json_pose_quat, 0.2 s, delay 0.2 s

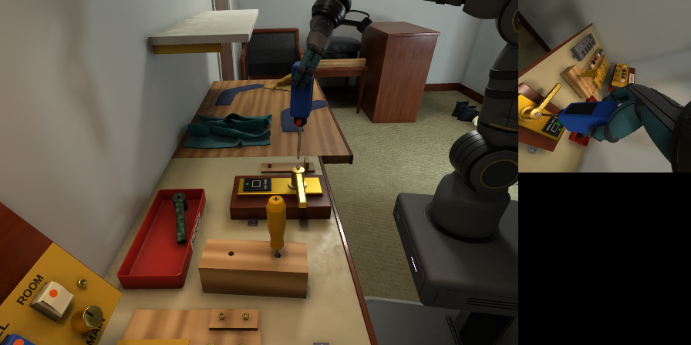R 435 -30 318, 41 -5 -91, 12 99 -1, 36, tips 13 13 105, 20 61 105, 5 61 105. Base. Camera 413 595 487, 16 -83 -53, -99 -17 -3
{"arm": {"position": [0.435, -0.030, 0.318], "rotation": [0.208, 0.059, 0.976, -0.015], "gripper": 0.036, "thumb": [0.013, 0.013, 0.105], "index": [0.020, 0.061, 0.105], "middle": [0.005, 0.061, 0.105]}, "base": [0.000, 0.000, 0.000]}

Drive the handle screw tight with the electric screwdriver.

{"arm": {"position": [0.433, -0.029, 0.304], "rotation": [0.208, 0.059, 0.976, -0.016], "gripper": 0.021, "thumb": [0.016, 0.051, 0.091], "index": [0.018, 0.042, 0.099], "middle": [0.004, 0.043, 0.098]}}
